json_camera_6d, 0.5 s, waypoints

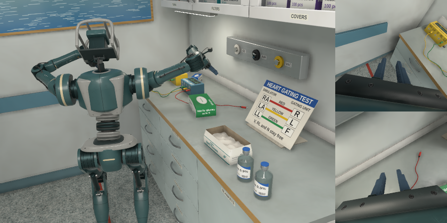R 309 -254 1934, 75 61 25, -1 39 -92, 31. L -475 -315 2110, 29 35 89, 94 8 -33, 28. Base. Camera 722, -6 -92 -39
{"right": {"position": [0.309, -0.254, 1.934], "rotation": [0.663, -0.686, -0.301, -0.009, 0.394, -0.919], "gripper": 0.031}, "left": {"position": [-0.475, -0.315, 2.110], "rotation": [0.187, -0.935, 0.302, 0.940, 0.081, -0.332], "gripper": 0.028}, "base": [0.000, 0.000, 0.000]}

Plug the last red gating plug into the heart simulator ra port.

{"right": {"position": [0.418, -0.129, 1.833], "rotation": [0.596, -0.555, -0.580, -0.459, 0.357, -0.813], "gripper": 0.031}, "left": {"position": [-0.475, -0.315, 2.110], "rotation": [0.188, -0.935, 0.302, 0.940, 0.082, -0.331], "gripper": 0.028}, "base": [0.000, 0.000, 0.000]}
